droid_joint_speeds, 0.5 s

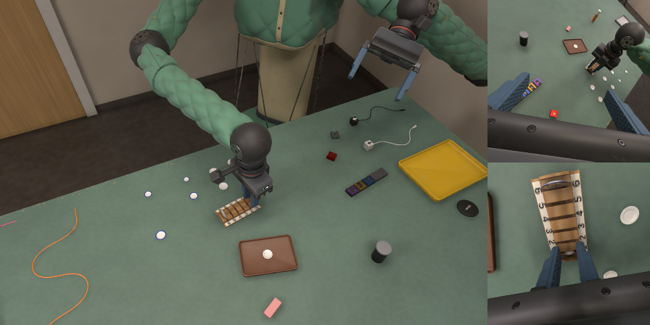R joints 77 0 -79 67 -106 94 94, 846 243 24, -1 1 -100, -48 -88 -1, 23. L joints -3 66 28 143 63 -77 -134, 579 442 266, 81 -14 -57, -1 -98 22, 110. Torso joints 568. Camera 1319 444 766, -59 -28 -76, -42 91 0

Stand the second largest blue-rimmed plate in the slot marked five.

[0.05, 0.16, 0.00, 0.19, -0.12, -0.21, -0.28, 0.70, 0.00, 0.00, 0.00, 0.00, 0.00, 0.00, 0.00, 0.00, 0.000]
